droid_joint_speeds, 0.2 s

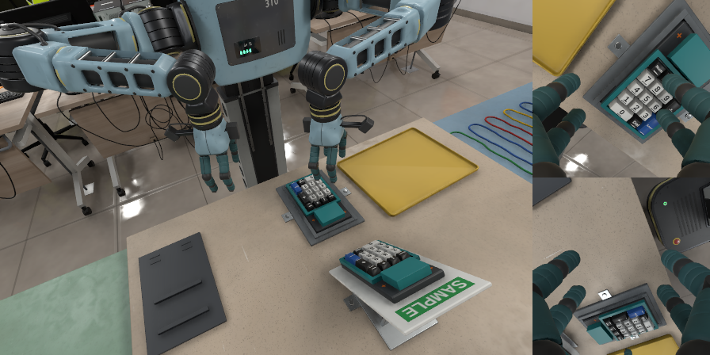R joints 117 64 -117 130 -83 80 88, 368 -216 134, 0 0 -100, -90 43 0, 70, tips 19 -43 131, 19 43 131, -19 43 131, -19 -43 131. L joints 91 19 -97 101 -96 86 36, 429 16 91, 9 6 -99, 69 -73 1, 69, tips 19 43 129, 19 -43 129, -19 -43 129, -19 42 129. Torso joints 701. Base. Camera 817 -248 543, -67 18 -72, 39 91 -13

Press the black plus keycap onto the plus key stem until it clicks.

[-0.01, 0.00, -0.01, 0.00, -0.01, -0.01, 0.00, 0.37, 0.000, 0.000, 0.000, 0.000, 0.000, 0.000, 0.000, 0.000, 0.000, 0.000, 0.000, 0.000, 0.10, 0.68, 0.06, 0.61, 0.23, 0.07, 1.50, 0.38, 0.000, 0.000, 0.000, 0.000, 0.000, 0.000, 0.000, 0.000, 0.000, 0.000, 0.000, 0.000, 0.004, 0.000, 0.000, 0.00]
